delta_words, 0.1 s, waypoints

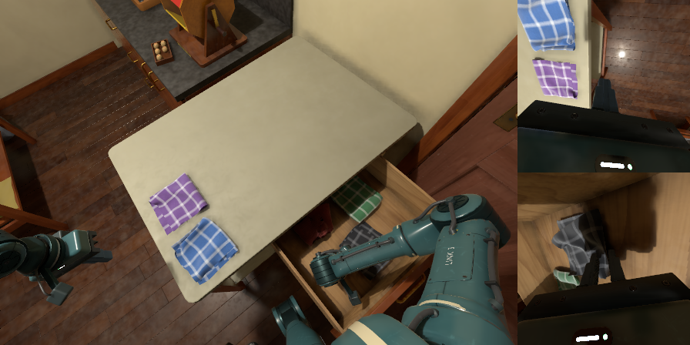R 207 821 76, 50 85 17, -63 49 -60, 18. L -405 548 67, 14 99 9, -87 17 -46, 0. Base. Camera 1505, -8 90 43, 100 9 0

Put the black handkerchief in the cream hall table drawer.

R left 16 up 6 near 11 tipnear 3 cw 1 tipleft 5 L right 0 B500500500
